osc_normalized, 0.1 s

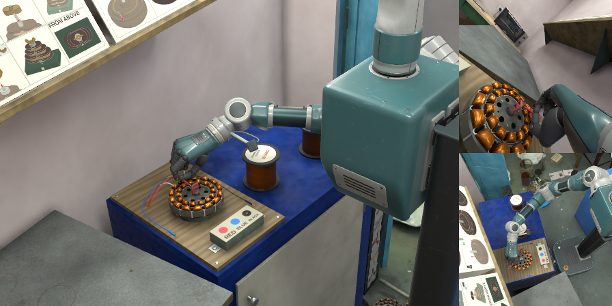R 577 50 66, 26 40 -88, 11 89 44, 0, tips 18 39 106, 19 52 108, 6 44 65, -10 42 58, -22 41 53. Base. Camera -381 820 969, 59 -58 -56, -73 -68 -5

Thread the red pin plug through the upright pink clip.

[-0.021, -0.001, -0.002, 0.001, 0.001, 0.019, 1.00, 0.000, 0.000, 0.000, 0.000, 0.000, 0.000, 0.000, 0.000, 0.000, 0.000, 0.000, 0.000, 0.000, 0.000, 0.000, 0.000, 0.000, 0.000]
